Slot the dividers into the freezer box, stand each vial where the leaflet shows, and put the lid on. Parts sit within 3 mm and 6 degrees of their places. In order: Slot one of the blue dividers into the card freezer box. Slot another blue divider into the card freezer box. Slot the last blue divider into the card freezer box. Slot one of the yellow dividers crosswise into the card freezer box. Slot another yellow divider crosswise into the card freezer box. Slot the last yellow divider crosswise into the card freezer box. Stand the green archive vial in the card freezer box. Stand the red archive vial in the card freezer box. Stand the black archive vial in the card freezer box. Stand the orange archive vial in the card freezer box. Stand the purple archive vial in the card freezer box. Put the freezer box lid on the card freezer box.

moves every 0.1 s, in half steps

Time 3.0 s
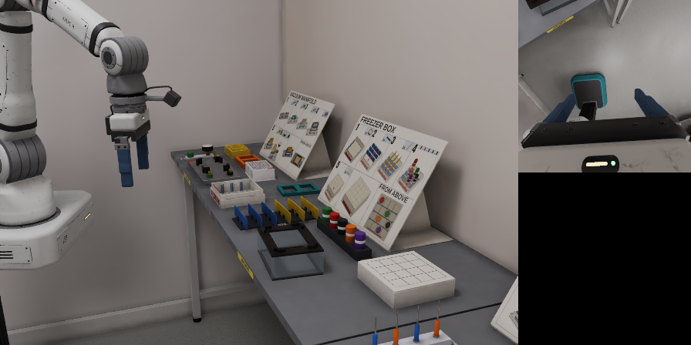C517 R435577495501600500496500400110e365483546

hold
B502500500
B508500499
B517500497
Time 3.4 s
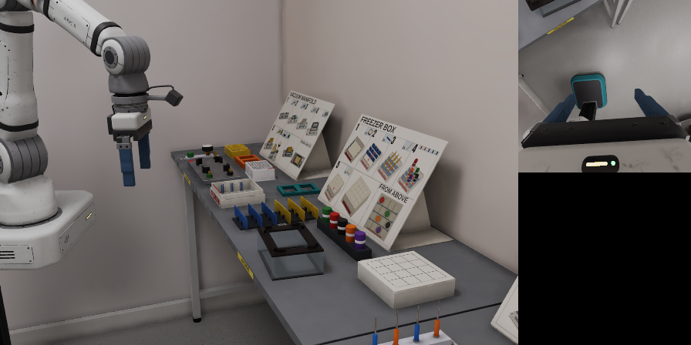C517 R437577495501600500496500400110e367483546

B525500495
B532500493
B539499490
B544499487
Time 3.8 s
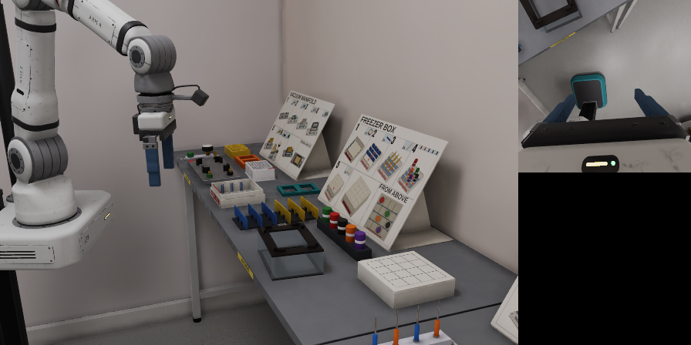C517 R451577493501600500495500400110e379483545

B548499487
B551499487
B553499487
B552499487
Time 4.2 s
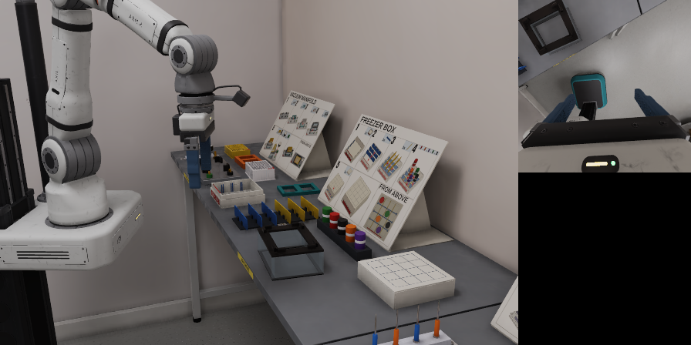C517 R471577489501600500492500400110e400483543

B550499487
B547498489
B542498491
B536498494
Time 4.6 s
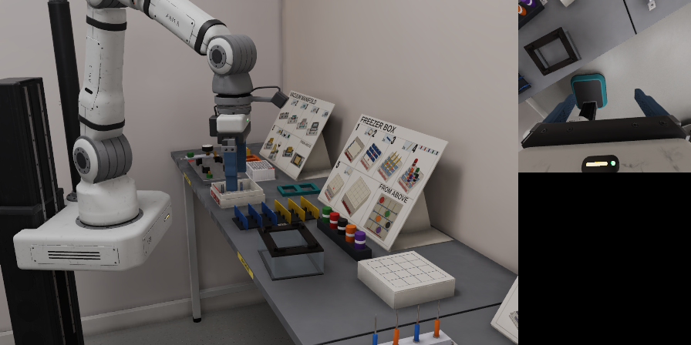C517 R487577485500600500489500401110e419483541

B528498497
B520497501
B512497502
hold
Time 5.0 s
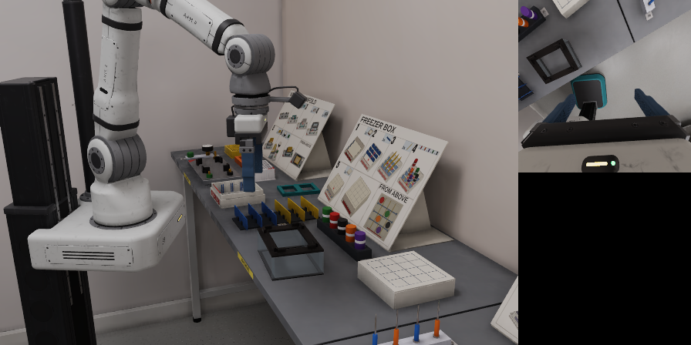C517 R494577483500600500488500401110e428483539

hold
hold
R498502512500504500460 B500500500
R498506531500508500460
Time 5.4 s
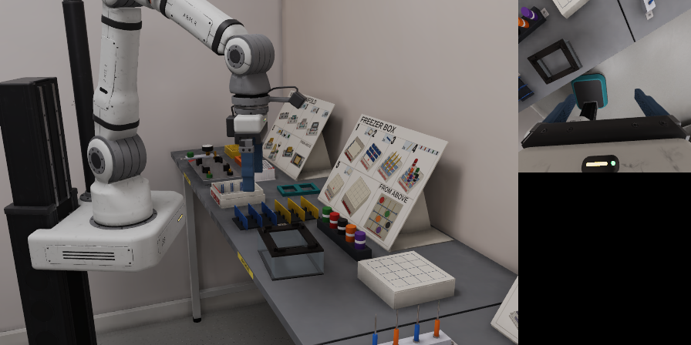C517 R493577485500600500486500401110e427483540

R493510557500516500460
R490514580500524500460
R488518598500528500460
R487522606500530500460
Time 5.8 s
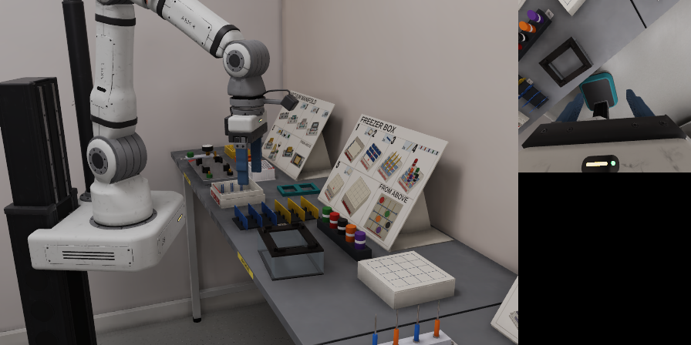C517 R492581502500600499469499405075e422482547

R486524611500532500460
R486526611502532500460
R487528608502532500460
R487530608502532500500
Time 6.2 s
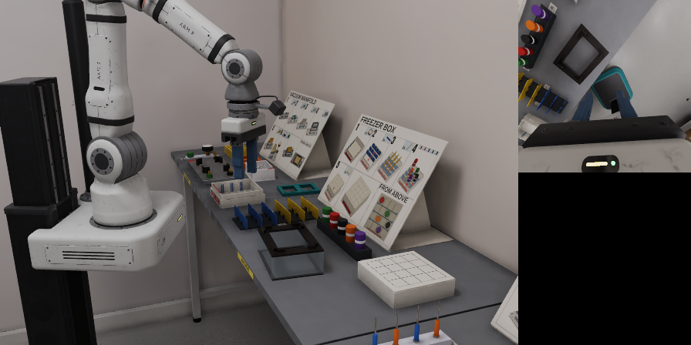C517 R489586522500600499451499413044e414481553

R487532608502530500500
R487534608502530500500
R487536606502532500500
R489538606502532500500
